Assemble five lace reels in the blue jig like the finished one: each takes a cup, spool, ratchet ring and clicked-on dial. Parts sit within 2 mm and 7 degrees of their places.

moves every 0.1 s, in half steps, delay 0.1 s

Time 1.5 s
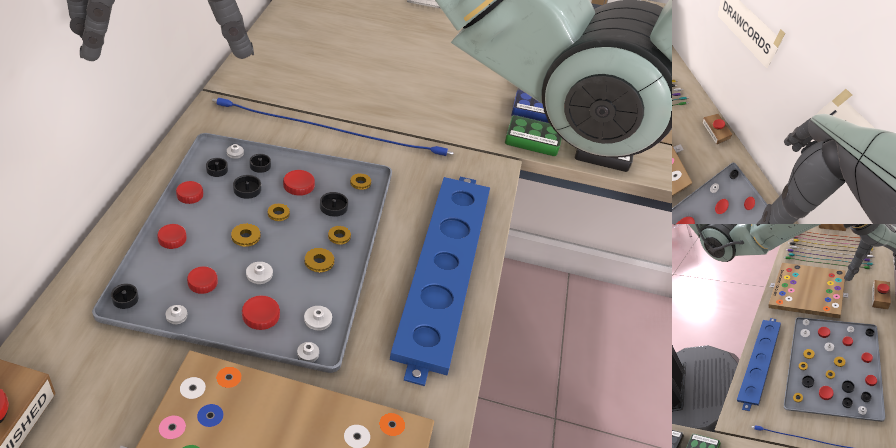C544 R467594403500600500400500493115t519487648i527625649m505626650r484626645e562581375

hold
Rm500498500
Ri497500500m500477498r500488501
Ri495500500m501448482r500451492
Ri493500499m502435455r502429465
Rm502452449r503438437
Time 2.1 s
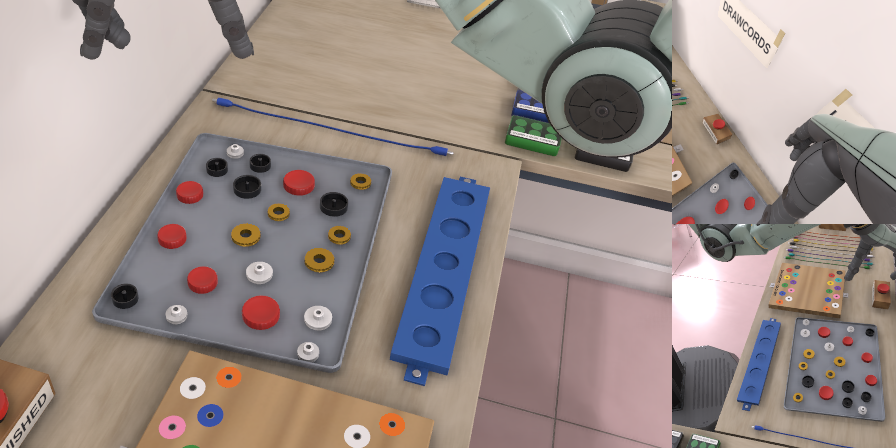C544 R467594403500600500400500493093t519487648i523624649m506574632r483578637e562581375

Rm502478463r503470443
hold
Rm501498492r500500491
Ri499500500m500500494r500500498
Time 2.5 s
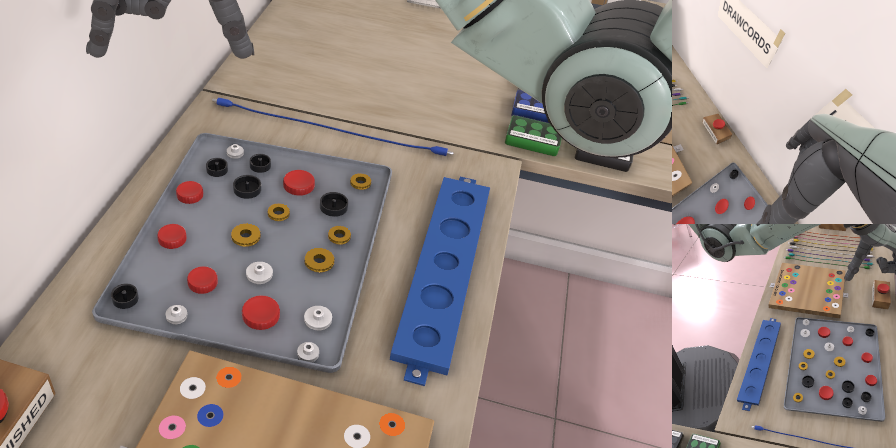C544 R467594403500600500400500493080t520487647i520621650m508552594r486548580e562581375

R498500498500506500500t500503501i500497500
R494500495500516500500t500507501i500494500
R487502489500526500500t500510501i500491500
R479504484500532500500t500511501i500491500
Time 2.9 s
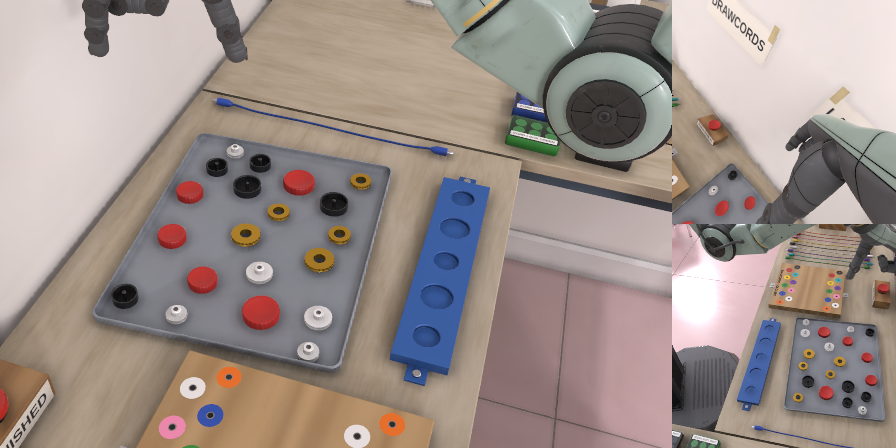C544 R465594402500600500400500505070t520494649i520614650m508553590r486548580e562582373

R472510478500536500500t500511500i500490500
R470520476502538500500t500511500i500489498
R470528478502538500500t500510500i500489492
R472532480500538502500t500508497i501489486
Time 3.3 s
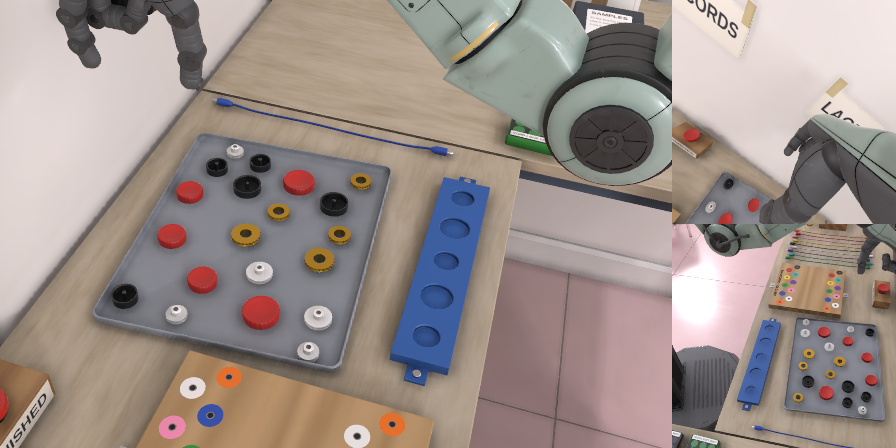C544 R459598397501600500406501533050t520507649i520599648m508553590r486548580e560582367

R476538482500538502500t500509491i502491483
R481542484502536500500t501510485i502491488
R483544487502536500500t502510482i502492494
R485544489500538500500t502509488i501496499
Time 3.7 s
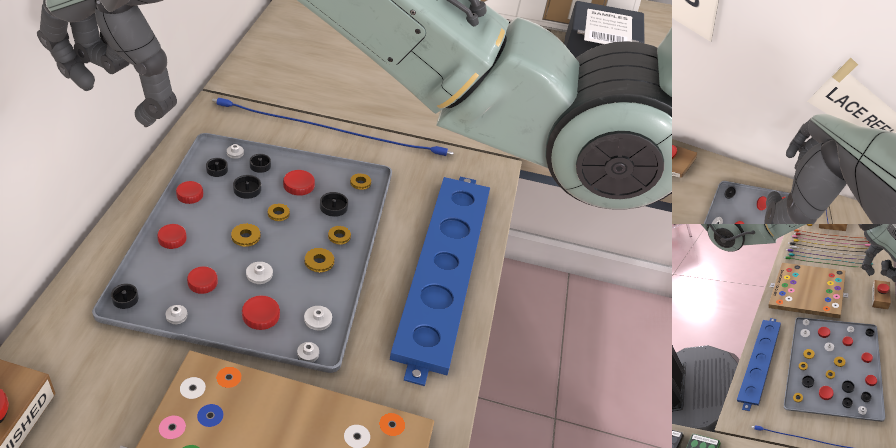C544 R454607394500600500419500559031t521520635i522587631m508553590r486548580e558583361

R487544489500538500500t501505494i501497500
R489546491502536500500t500503499i500498500
R491546493502536502500
R492546495500538502500t500502500
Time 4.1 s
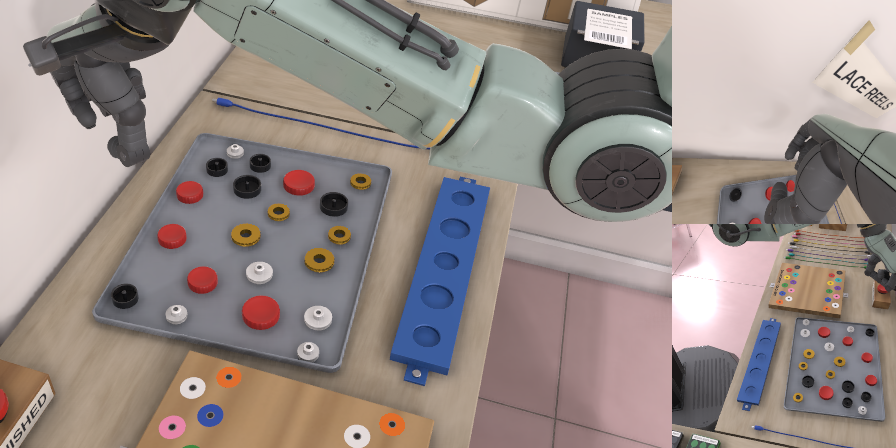C544 R452618392500600500440500580024t522525629i523584631m508553590r486548580e556581356

R494542495500538500500t500503500
R496536494502538500500t500502499i500498499m500500499r500500499
R496528498502534500500t501505498i501496498m500500497r500500497
R498520498500530500500t500501500i500501500m500499500r501500500
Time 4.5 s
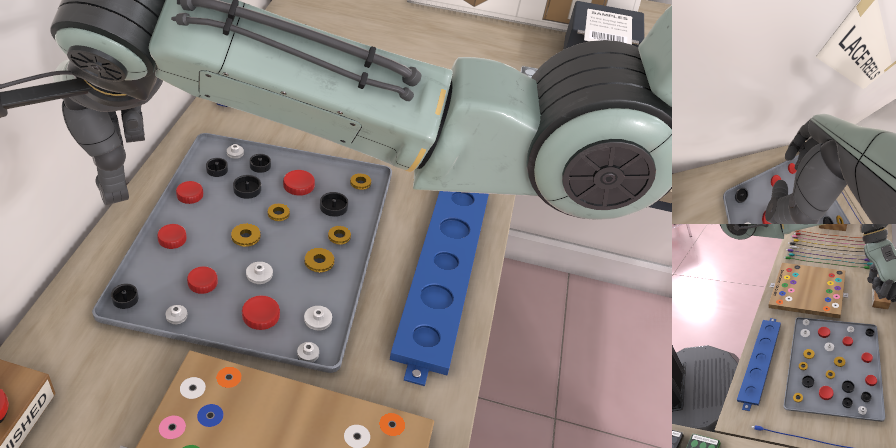C544 R450626391500600500465500594020t522528628i523582630m508553589r486548579e550577354

R498510498500522500500m500500501r500500501
R500506500500512500500
R500502500500506500500i500501500
hold
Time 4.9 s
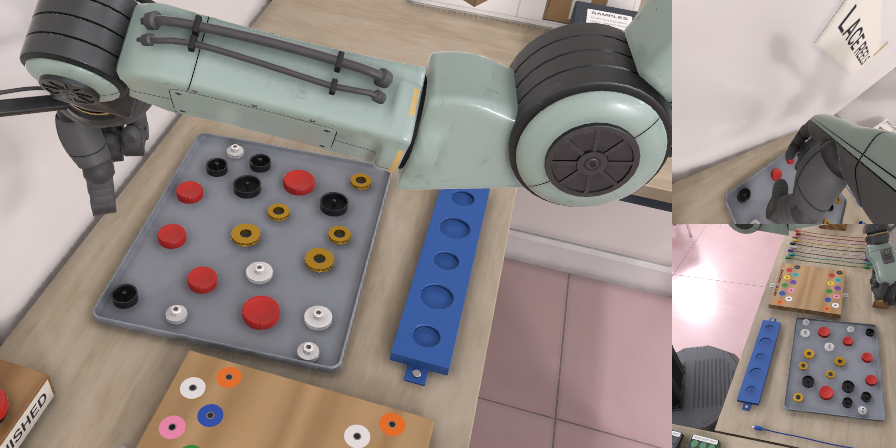C544 R450628391500600500476500597021t522529629i523584630m508553590r486548580e547575353

hold
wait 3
R500508500e500508500
R500520500e500520500
R500530500e500532500
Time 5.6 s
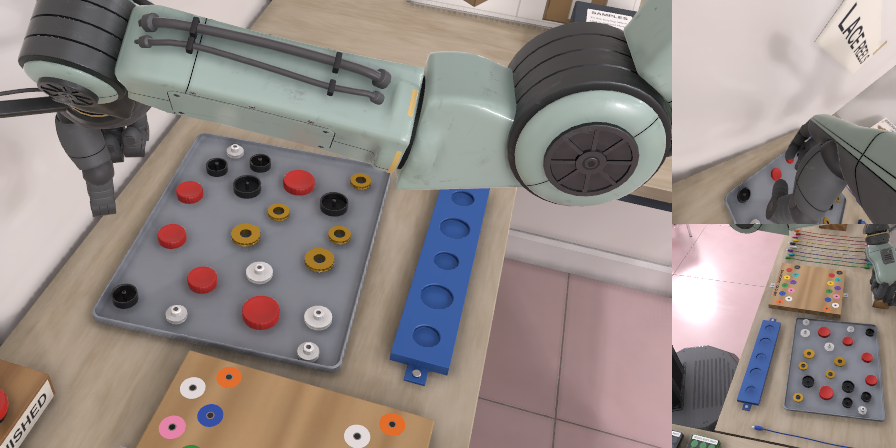C544 R450629391500600500476500597021t522528629i523584630m508553590r486548580e547577353

R500540500e502540500
R500550500e502542500
R500550500e500542500
R500544500e500542500
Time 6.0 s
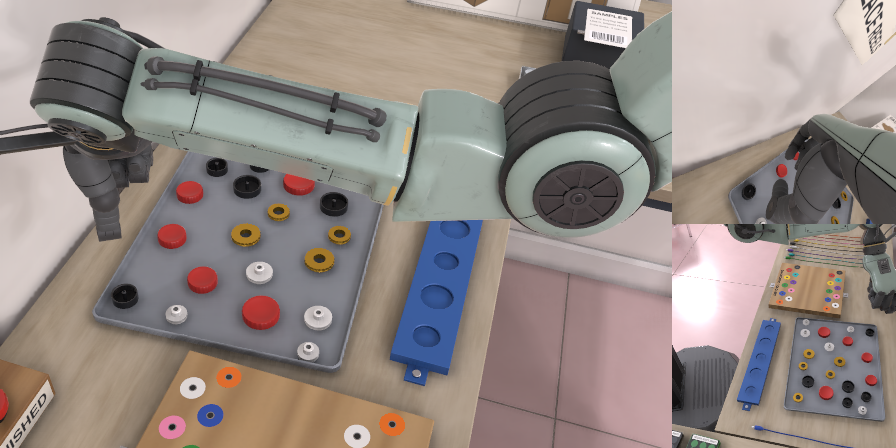C544 R450639391500600500476500597021t522528629i523584630m508553590r486548580e547586353

R500540500e500542500
R500540500e500542500
R500540500e500542500
R500542500e500542500
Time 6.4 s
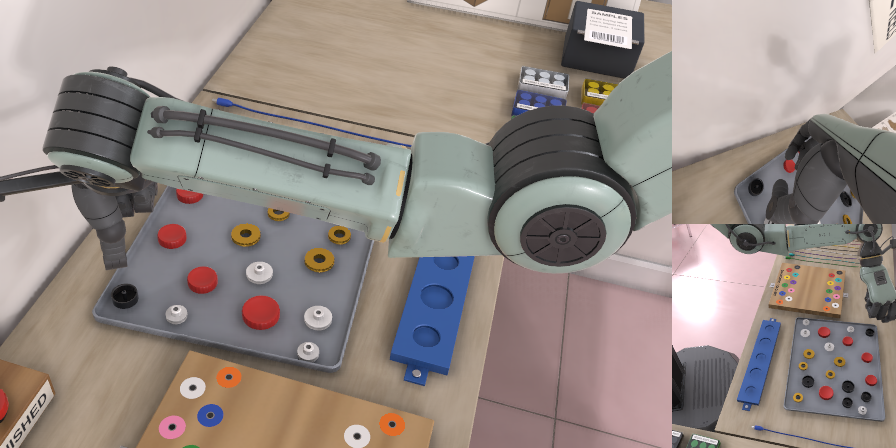C544 R450649391500600500476500597021t522528629i523584630m508553590r486548580e547595353

R500542500e500542500
R500542500e500542500
R500540500e500542500
R500540500e500542500
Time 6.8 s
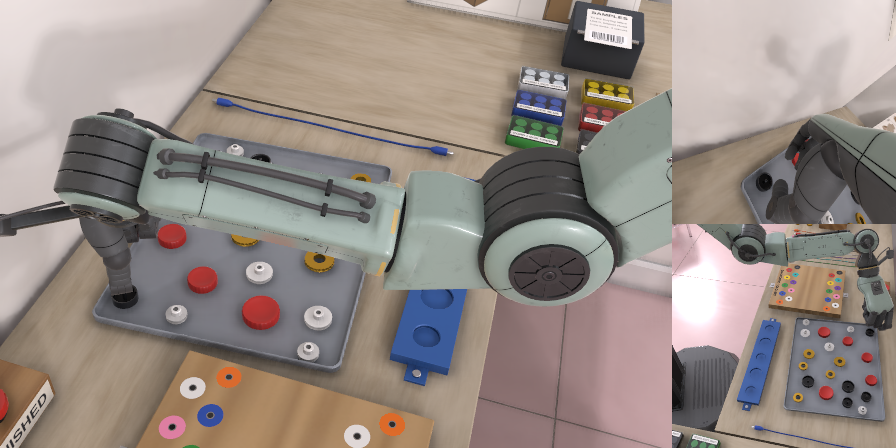C544 R450658391500600500476500597021t522528629i523584630m508553590r486548580e547605353

R500540500e500542500
R500536500e500542500
R500526500e500540500
R500514500
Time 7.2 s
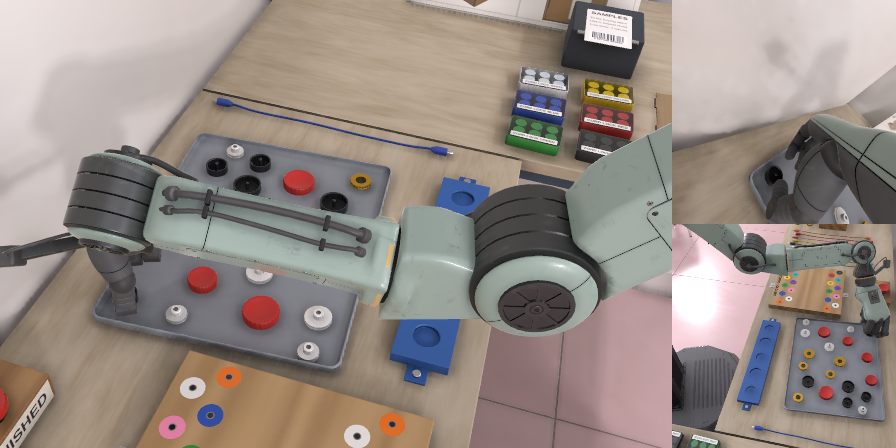C544 R450667391500600500476500597021t522528629i523584630m508553590r486548580e547614353

hold
hold
hold
hold
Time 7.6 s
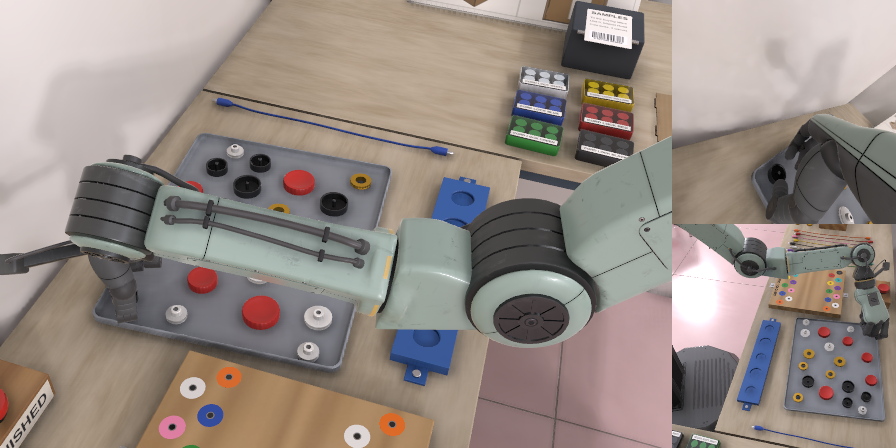C544 R450668391500600500476500597021t522528629i523584630m508553590r486548580e547614353

R502512500t500504499i500497500
R502520498t500505499i500495500
R502516498t500505500
R500510500i500495500
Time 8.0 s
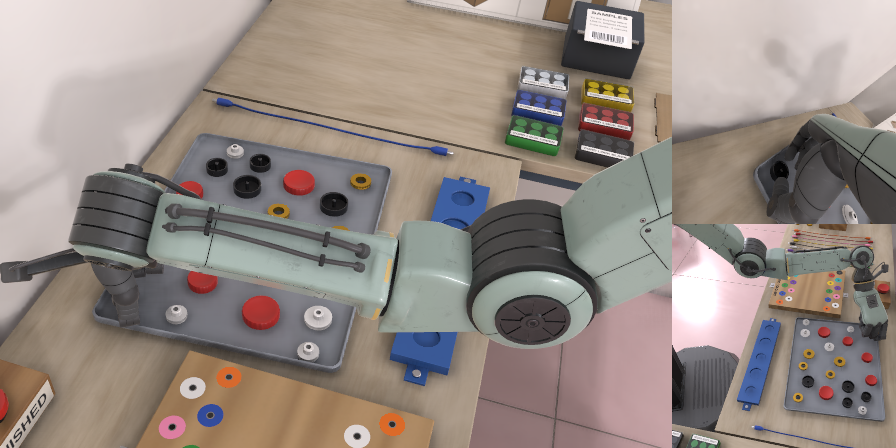C544 R450671391500600500476500597014t522533628i523580630m508553590r486548580e547615353

Ri501495500
Rt500501500
Rt500498500i500499500
Rt500501499i500499499m500500498r500500499
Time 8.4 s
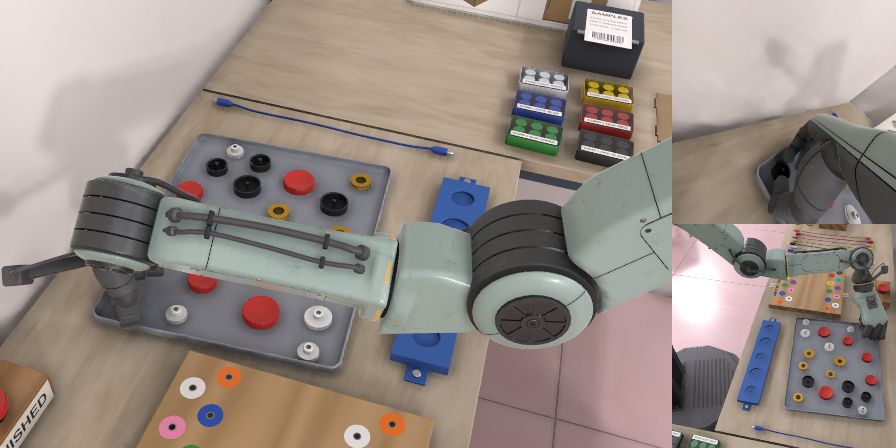C544 R450671391500600500476500597012t522533629i524576630m508553590r486548580e547615353

R500498500i500499499m500499496r500500497
R500494500t500504499i500496499r500500496
R502486500500498500500m500500496
R504480500500496500500t501504499i501495499m500500496r500500496
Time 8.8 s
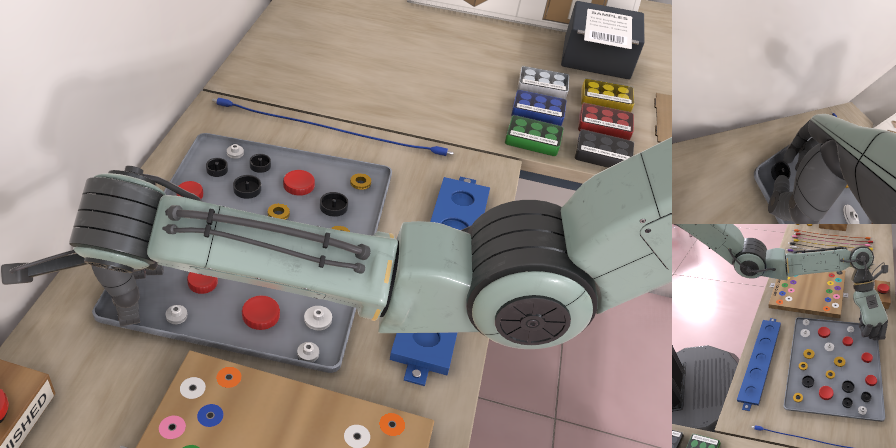C544 R450670391500600500476500597011t522534629i523576631m508552586r486548576e548615353

R510480499500488500500t501505498i501494498m500500496
R522480496500476500500t501506497i501493497m500500496r500500497
R540484495498470500500t500507497m500500496r500501497
R554490495500466500500m500500496r500501497
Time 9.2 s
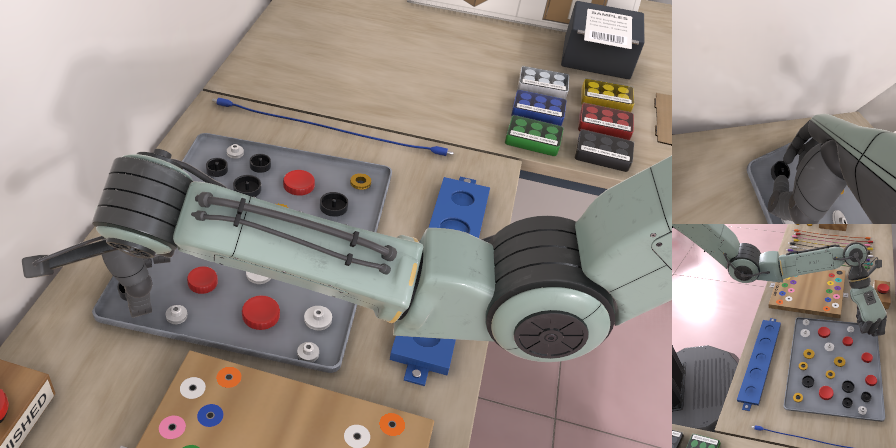C544 R455665390500600500461500592011t523534629i523576631m508552580r486549572e556622354

R562496493500464500500
R566500492500464500500m500501497r500501497
R568502492500464498500
R568502492500464498500
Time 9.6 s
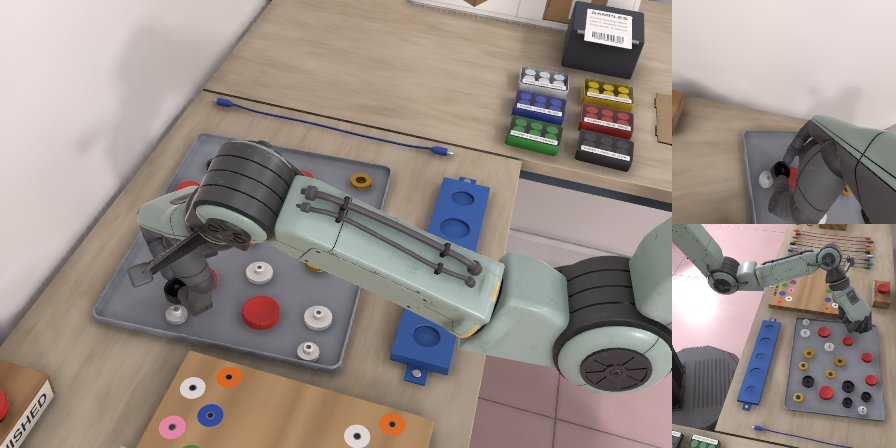C544 R470665388500600500436500577011t522534629i523576631m508553577r486550569e574632353

R568500492498466500500m500501499r500502499
R568502492498466500500
R568502492500464498500
R566500492500464498500
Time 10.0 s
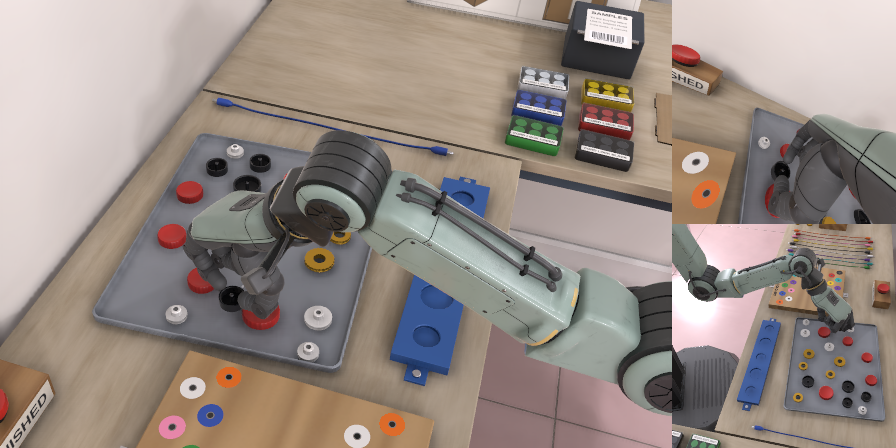C544 R485665386500600500418500557012t522534629i523576631m508554576r486552568e590638353

R566500492498466500500
R568502492498466500500
R568502494500464498500
R568502494500464498500
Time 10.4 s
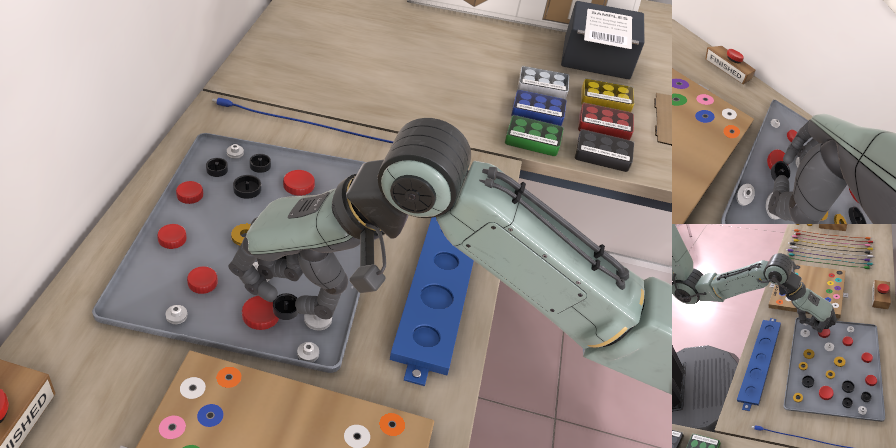C544 R500665385499600500405499532012t522534629i523576631m508554576r486552568e604641351

R568502492500466498500
R568500492500466498500
R568500492498464498500
R566502492498464498500
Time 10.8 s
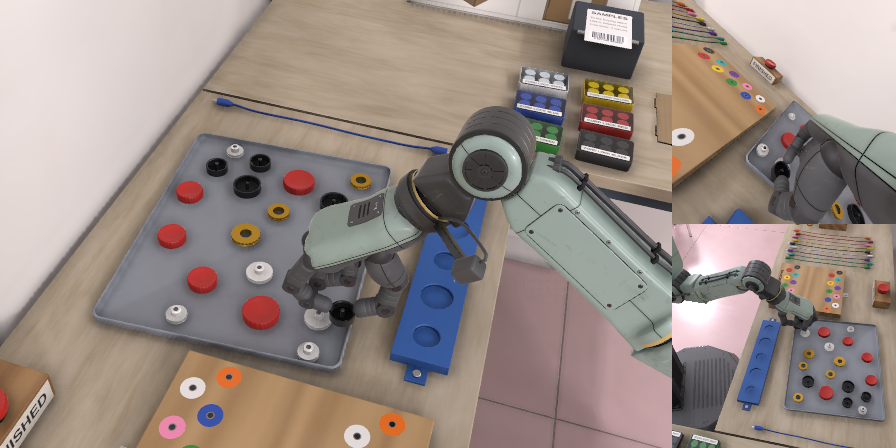C544 R516664383499600500400499505012t522534629i523576631m508554576r486552568e615642347

R566502492500464498500
R566502494500464498500
R562504495500464498500
R556508493498466498500
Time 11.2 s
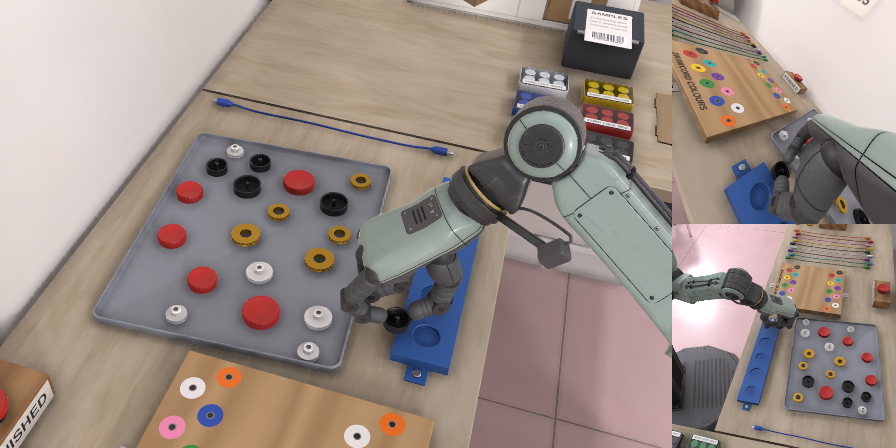C544 R530665381499600501403499477012t522534629i523576631m508554576r486552568e620642343

R540510497498470496500
R524512500500476496500
R512510501500486498500
R504506500500494498500
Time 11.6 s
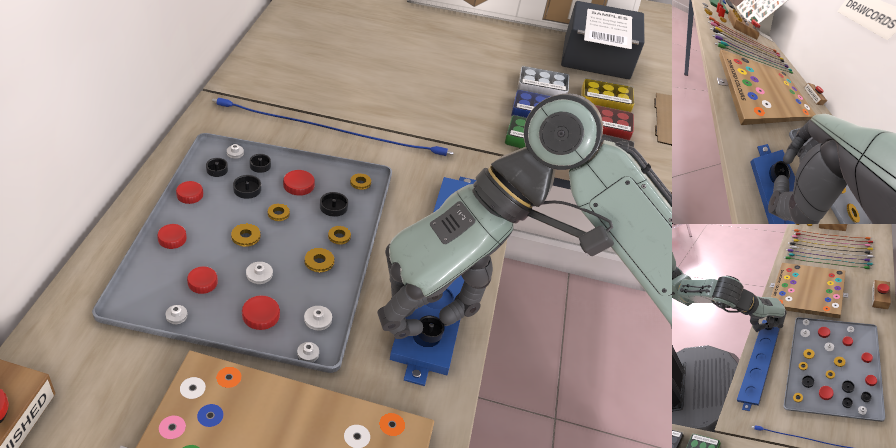C544 R536667380499600500408499460012t522534629i523576631m508554576r486552568e621642343

hold
hold
hold
hold
hold
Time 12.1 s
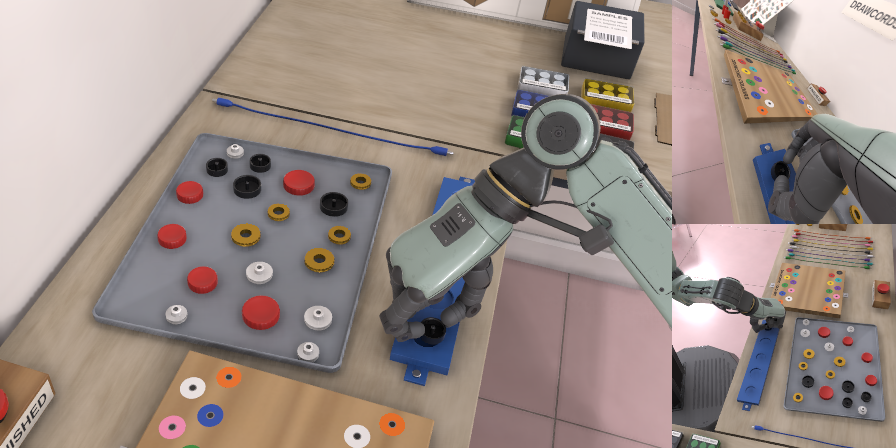C544 R537667380500600500409500459012t522534629i523576631m508554576r486552568e620642343

R496500500
R492502501
R494504501
R498504500
R500504500
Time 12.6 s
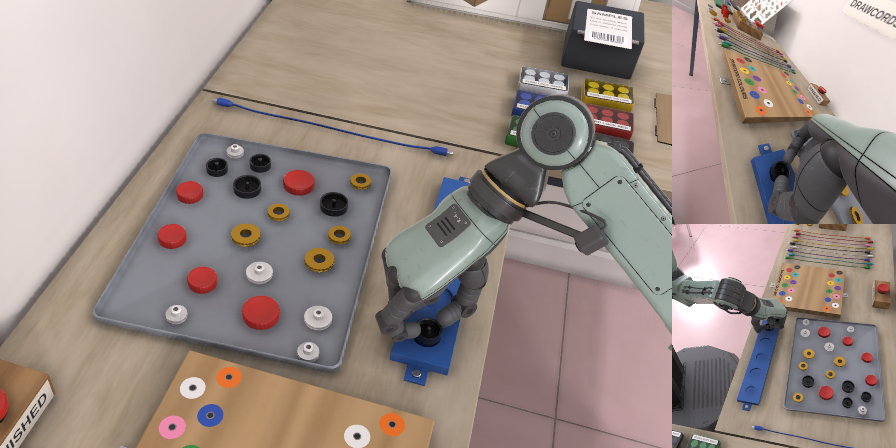C544 R535668380500600500409500459012t522534629i523576631m508554576r486552568e620642343

R500506500
R500506500
R500506500
hold
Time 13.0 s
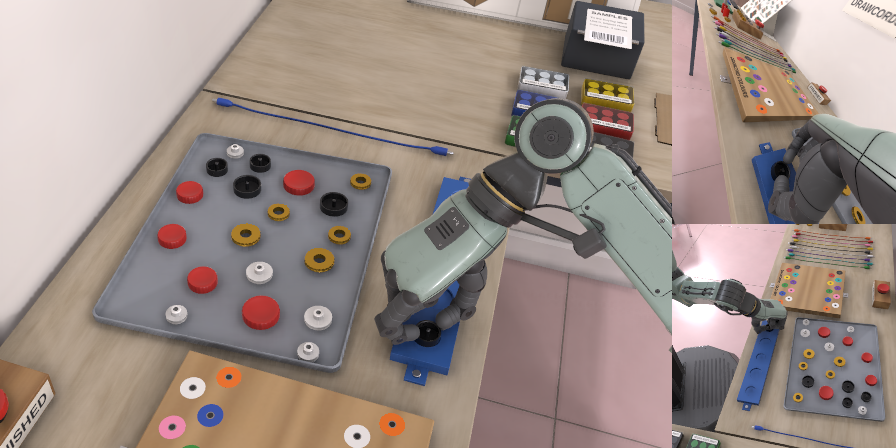C544 R535669380500600500409500459012t522534629i523576631m508554576r486552568e620642343

hold
hold
Rt500503499i500496499
R500502500t500500499i500499500
Rt500499500i500501500
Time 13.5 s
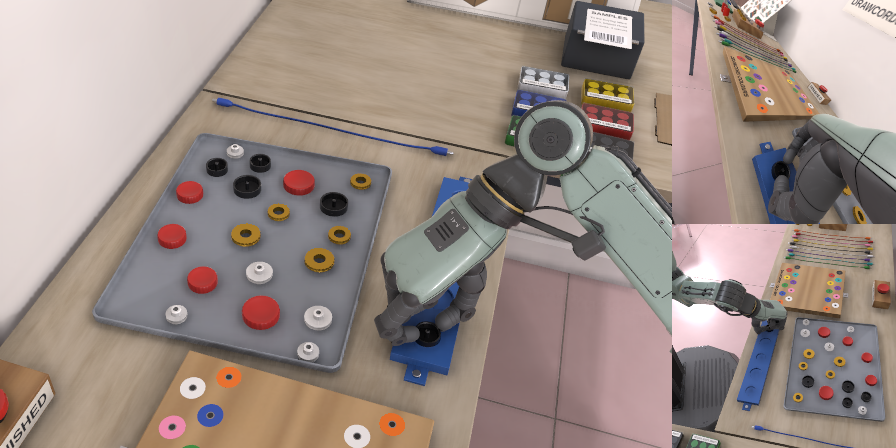C544 R535669380500600500409500459012t522534629i523576631m508554576r486552568e620642343

R500498500
R500490502t500498500i500502500
R498484504t500497500i499505500m500499505r500498504
R493484515t500493500i499508499m500498508r500497507
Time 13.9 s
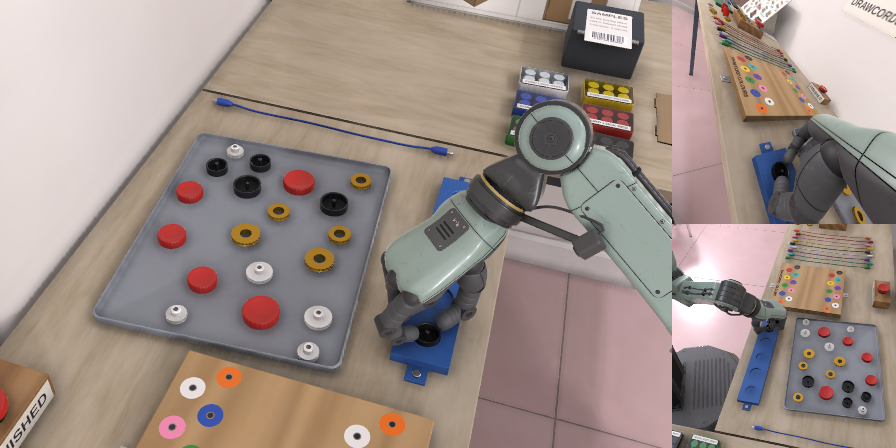C544 R535668381500600500409500459014t522532629i523577631m508554576r486552568e619642344

R486484529t500491501i499510499m500499510r500497508
R474488550t500494500m500500507r500499507
R466494569t500498499m500500506r500500505
R461496584i500501500r500500503
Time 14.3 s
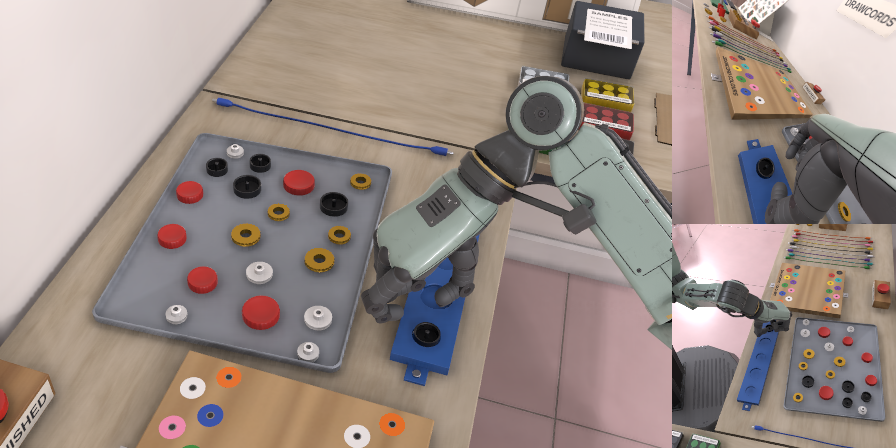C544 R531665389500600500409500459027t522524629i522588630m508553586r486549577e611642352

R457498590
R456498590r500500501
R456498590
R456500590m500500501
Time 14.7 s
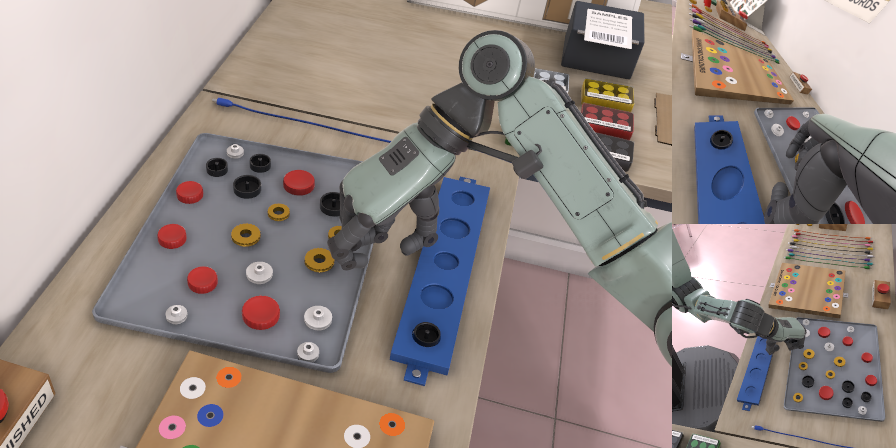C544 R522665409501600499409500459026t522525628i522588630m508552589r486549579e598638368

R457500588
R459504582
R464508573
R475512554502502502500
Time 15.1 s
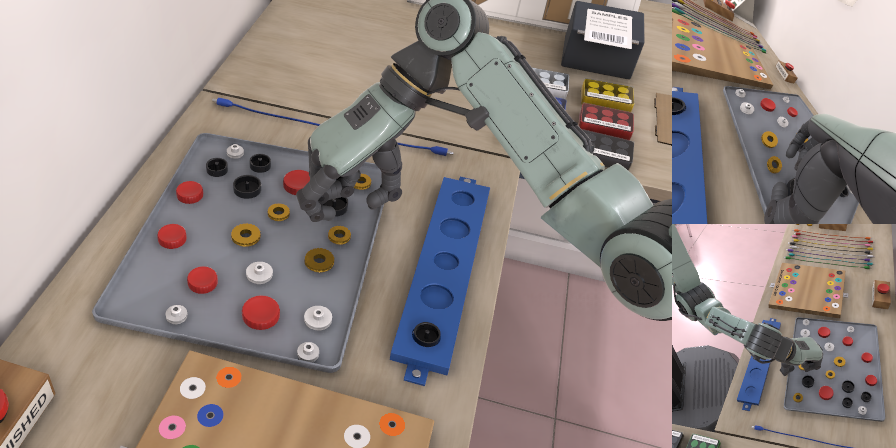C544 R512666428501600499409500459026t522525628i522588630m508552590r486549580e588631383

R485514531
R493512515
R498508504
hold
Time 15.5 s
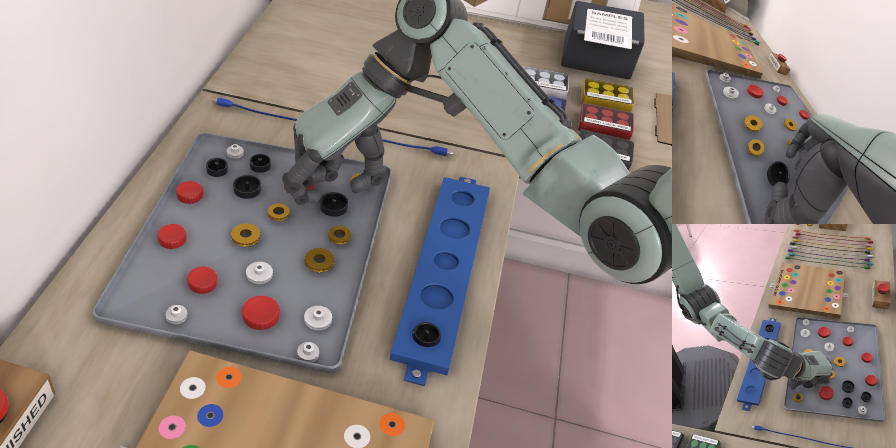C544 R509668435500600500409500460026t522525628i522588630m508552590r486549580e586629386

hold
hold
R500508498t500503500i500497500
R500514498t500505500i500495500
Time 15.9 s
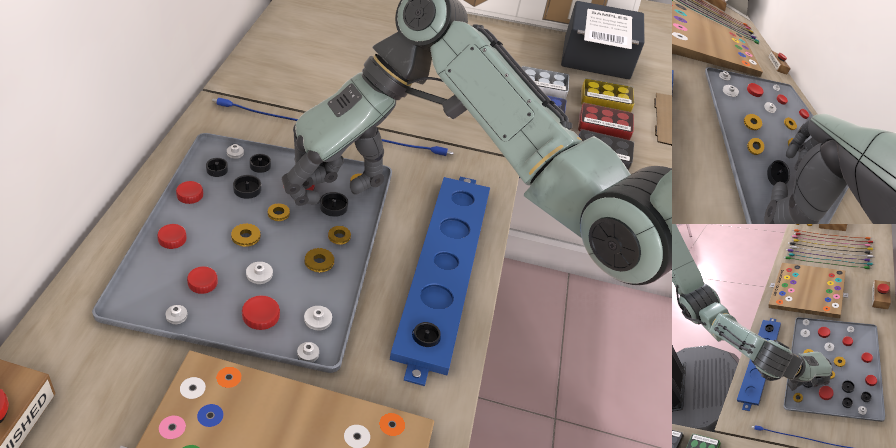C544 R509669435500600500408500460026t522525628i522588630m508552590r486549580e587629385

R500514498
R500508500t500503500i500495500
Rt500502500i500495500
R500500500t500502500
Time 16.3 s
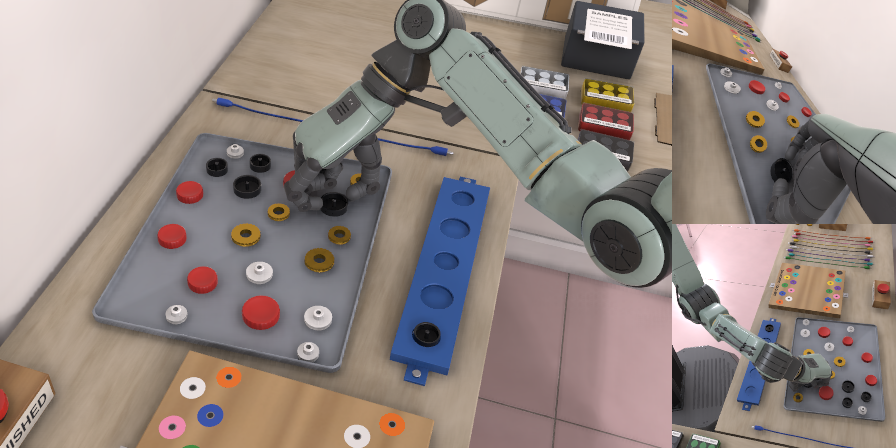C544 R509671435500600500409500460018t522530629i523581630m508552590r486549580e587629385

Rt500498500i500500501
Rt500500499i500498499m500500499r500500499
Rt501502499i501497499m500500496r500500497
Rt501504499i501495498r500500496
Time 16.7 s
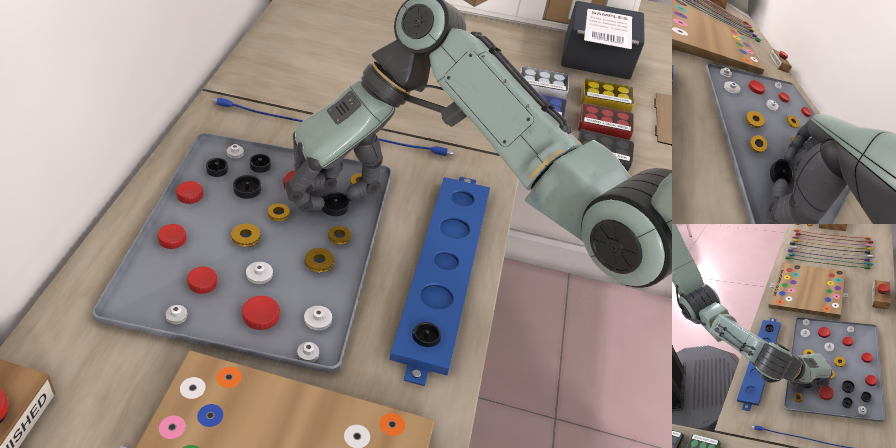C544 R509671435500600500408500460018t522529628i523580630m508552589r486549579e587630385

R500498500t501505499m500500496
R500494500i501494498m500500496r500500497
R500484498t500506498i501493498m500500496r500500497
R502476496m500500496r500500497
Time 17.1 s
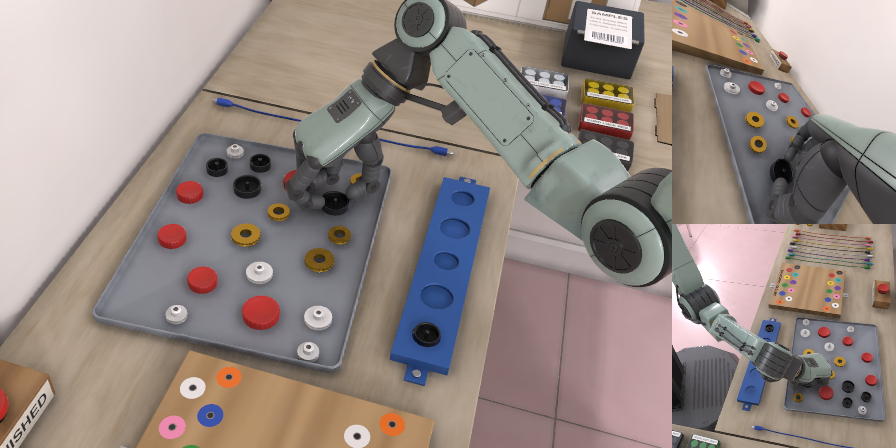C544 R509669435500600500408500460017t523530629i523580630m508552583r486549574e587629385

R511472487m500500496r500501497
R522474474m500500496r500501497
R536482455
R547488438t499505498m500501497r500501497
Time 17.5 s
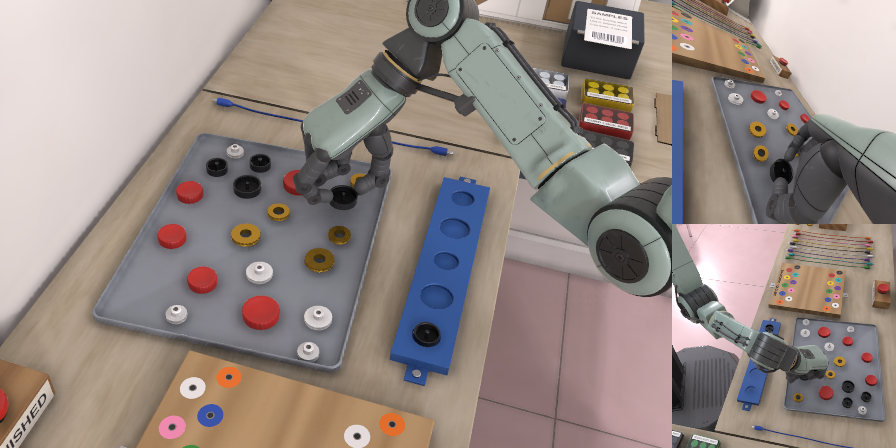C544 R514664429500600500408500460017t523530629i523581631m508552578r486550571e590632381

R558494425
R563500418
R563502418m500501499r500501498
R563502418
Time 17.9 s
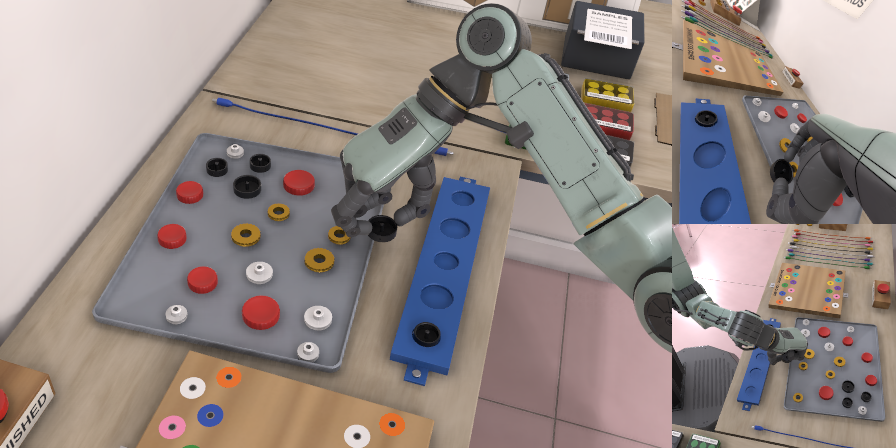C544 R527663411499600501408500460017t522530629i523581631m508553576r486551568e602639365

R560506425
R553510433
R538514453
R524516470
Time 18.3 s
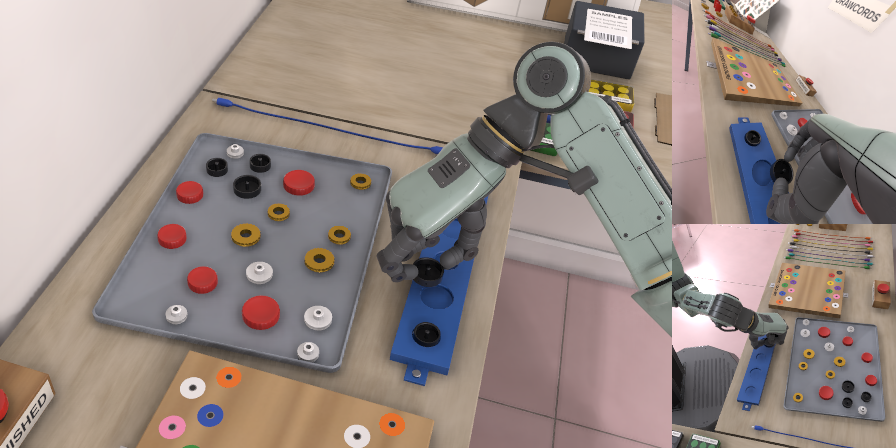C544 R539665397499600501408500460018t522530629i523581631m508554576r486551567e613642351

R511514485
R504510496
hold
hold
